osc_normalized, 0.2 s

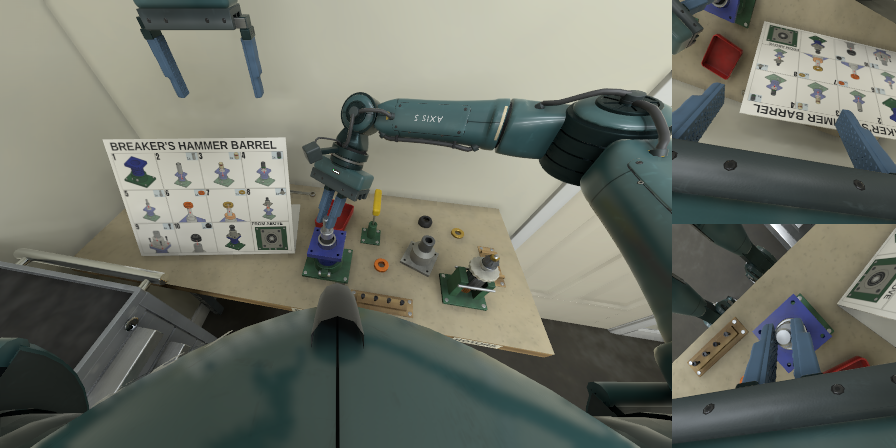R 423 22 182, -38 32 -87, 64 77 0, 15. L 499 184 407, 0 0 -100, 0 100 0, 110. Base. Head 0 50. Camera 106 0 544, 64 0 -77, 0 -100 0

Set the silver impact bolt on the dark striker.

[0.000, 0.001, -0.055, 0.000, 0.000, 0.000, 1.00, 0.000, 0.000, 0.000, 0.000, 0.000, 0.000, -1.00, 0.000, 0.000, 0.000, 0.000, 0.000]
